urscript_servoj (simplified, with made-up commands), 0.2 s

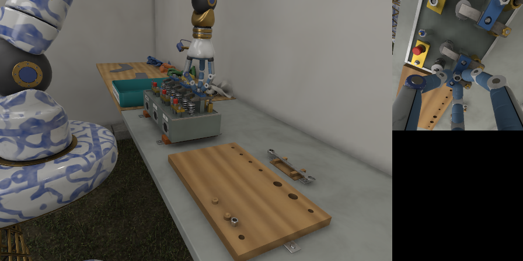R joints -24 27 -11 93 6 61 16, 522 132 160, -1 0 -100, 100 -7 -1, 18, tips 0 -17 147, 14 8 146, -15 9 147. Torso joints 516. Base. Camera 163 -577 354, 41 82 -41, 90 -43 4
servoj([-0.4215, 0.4686, -0.1908, 1.6224, 0.0981, 1.0685, 0.2746])
rq_move(223)
set_thumb([0.000, -0.017, 0.147])
set_index([0.014, 0.008, 0.146])
set_middle([-0.015, 0.009, 0.147])
set_torso([0.516])
set_base([0.000, 0.000, 0.0000])

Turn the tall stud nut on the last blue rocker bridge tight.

servoj([-0.3406, 0.4670, -0.0842, 1.6178, 0.0467, 1.0713, -0.1741])
set_thumb([0.000, -0.018, 0.147])
set_index([0.015, 0.008, 0.147])
set_middle([-0.014, 0.009, 0.147])
set_base([0.000, 0.000, 0.0002])
